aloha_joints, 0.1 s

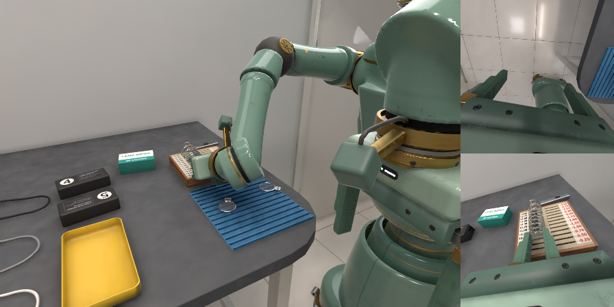R joints 122 -9 -138 67 144 -140 20, 611 -173 47, 12 -91 -39, -99 -13 0, 22. L joints 133 54 -101 103 145 -117 88, 532 282 136, 0 0 -100, 0 -100 0, 110. Torso joints 156. Camera 752 435 358, -30 -86 -42, -94 33 -1
[2.315, 0.944, -1.769, 1.806, 2.532, -2.042, 1.533, 1.00, 2.137, -0.164, -2.415, 1.174, 2.509, -2.441, 0.351, 0.20, 0.156]

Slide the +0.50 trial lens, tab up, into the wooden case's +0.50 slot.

[2.316, 0.944, -1.769, 1.807, 2.532, -2.042, 1.534, 1.00, 2.181, -0.145, -2.346, 1.153, 2.568, -2.418, 0.320, 0.20, 0.156]
